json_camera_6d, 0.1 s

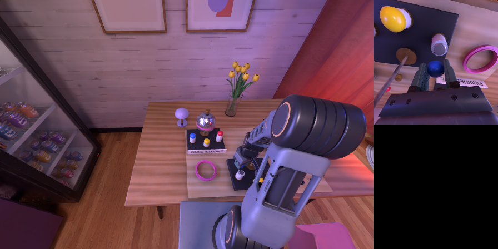R 278 199 708, 0 68 73, -92 28 -26, 33. Base. Camera 776, 0 -68 -73
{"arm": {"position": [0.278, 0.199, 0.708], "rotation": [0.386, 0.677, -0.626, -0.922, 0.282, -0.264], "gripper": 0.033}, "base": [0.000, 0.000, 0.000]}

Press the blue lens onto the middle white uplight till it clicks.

{"arm": {"position": [0.284, 0.208, 0.692], "rotation": [0.386, 0.673, -0.631, -0.922, 0.280, -0.266], "gripper": 0.001}, "base": [0.000, 0.000, 0.000]}
